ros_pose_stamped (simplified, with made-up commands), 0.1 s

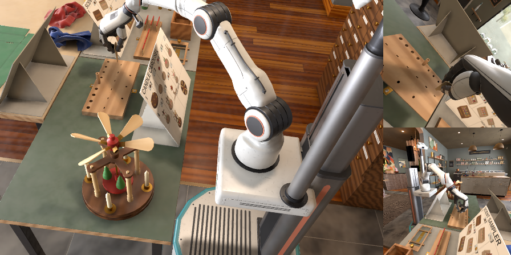R 682 -490 140, -2 -16 -99, 97 22 -5, 0, tips 23 58 176, 30 80 177, 5 76 175, -14 57 94, -30 56 85. Base. Camera 286 770 1059, 1 -68 -74, -99 -10 9
pose: {position: {x: 0.6818, y: -0.4897, z: 0.1404}, orientation: {x: 0.620, y: 0.780, z: -0.069, w: 0.042}}
gripper: {position: 0.0000}
thumb: {thumb_x: 0.0226, thumb_y: 0.0579, thumb_z: 0.1761}
index: {index_x: 0.0301, index_y: 0.0802, index_z: 0.1773}
middle: {middle_x: 0.0051, middle_y: 0.0761, middle_z: 0.1749}
ring: {ring_x: -0.0141, ring_y: 0.0571, ring_z: 0.0938}
little: {little_x: -0.0304, little_y: 0.0557, little_z: 0.0849}
base: {forward: 0.0000, left: 0.0000, turn_left: 0.000}

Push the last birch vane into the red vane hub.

pose: {position: {x: 0.6880, y: -0.4399, z: 0.1481}, orientation: {x: 0.562, y: 0.821, z: -0.098, w: 0.021}}
thumb: {thumb_x: 0.0226, thumb_y: 0.0629, thumb_z: 0.1748}
index: {index_x: 0.0299, index_y: 0.0771, index_z: 0.1763}
middle: {middle_x: 0.0054, middle_y: 0.0735, middle_z: 0.1738}
ring: {ring_x: -0.0142, ring_y: 0.0571, ring_z: 0.0938}
little: {little_x: -0.0299, little_y: 0.0556, little_z: 0.0841}
